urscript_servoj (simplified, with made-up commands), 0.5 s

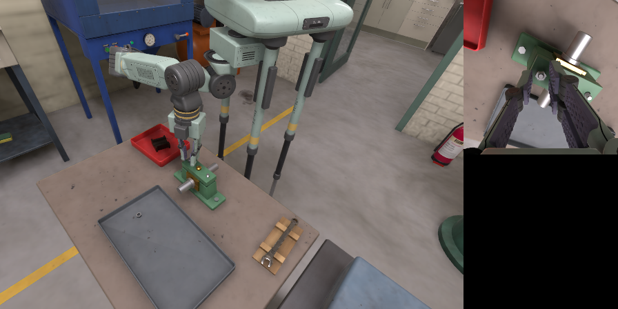R joints 9 106 -69 110 -66 103 -116, 498 319 116, 0 0 -100, -68 74 0, 22. Torso joints 613. Base. Camera 687 808 620, -42 -60 -69, -86 50 8
servoj([0.1621, 1.8578, -1.1983, 1.9259, -1.1593, 1.7999, -2.0173])
rq_move(209)
set_torso([0.613])
set_base([0.000, 0.000, 0.0000])

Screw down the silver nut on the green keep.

servoj([0.1610, 1.8505, -1.2036, 1.9314, -1.1662, 1.7973, -2.5648])
set_base([0.000, 0.000, 0.0002])
